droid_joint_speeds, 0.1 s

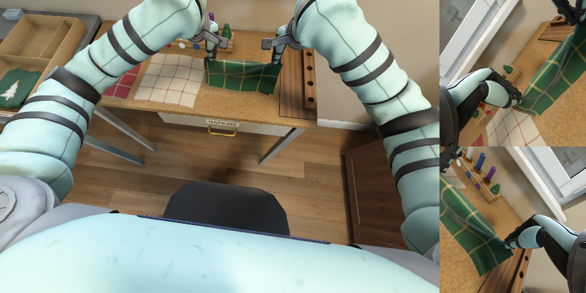R joints 66 38 -37 110 78 -122 97, 559 -95 911, 1 0 -100, 100 9 1, 0, tips 12 35 106, 17 43 106, 2 42 106. L joints 69 41 -41 110 79 -113 91, 559 89 911, 1 0 -100, -98 17 -1, 0, tips 12 -31 105, 18 -41 105, 3 -42 105. Torso joints 173. Base. Head 7 59. Camera 167 9 1259, 31 6 -95, 12 -99 -3

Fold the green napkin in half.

[0.00, 0.00, 0.00, 0.00, 0.00, 0.00, 0.00, 1.00, 0.000, 0.000, 0.000, 0.000, 0.000, 0.000, 0.000, 0.000, 0.000, 0.00, 0.00, 0.00, 0.00, 0.00, 0.00, 0.00, 1.00, 0.000, 0.000, 0.000, 0.000, 0.000, 0.000, 0.000, 0.000, 0.000, 0.000, 0.000, 0.000, 0.00, 0.00, 0.00]
